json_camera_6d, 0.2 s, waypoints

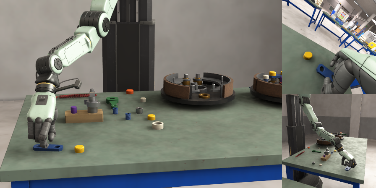R -292 160 1393, -1 97 23, -6 23 -97, 26, tips 22 25 129, 22 88 130, 8 52 90, -13 48 80. Base. Camera 1349, 0 -97 -26
{"arm": {"position": [-0.292, 0.160, 1.393], "rotation": [0.998, 0.024, -0.061, -0.064, 0.227, -0.972], "gripper": 0.026, "thumb": [0.022, 0.025, 0.129], "index": [0.022, 0.088, 0.130], "middle": [0.008, 0.052, 0.090], "ring": [-0.013, 0.048, 0.080]}, "base": [0.000, 0.000, 0.000]}

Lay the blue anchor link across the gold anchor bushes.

{"arm": {"position": [-0.292, 0.176, 1.397], "rotation": [0.998, 0.024, -0.061, -0.064, 0.226, -0.972], "gripper": 0.027, "thumb": [0.022, 0.025, 0.129], "index": [0.022, 0.088, 0.130], "middle": [0.008, 0.052, 0.090], "ring": [-0.013, 0.048, 0.080]}, "base": [0.000, 0.000, 0.000]}
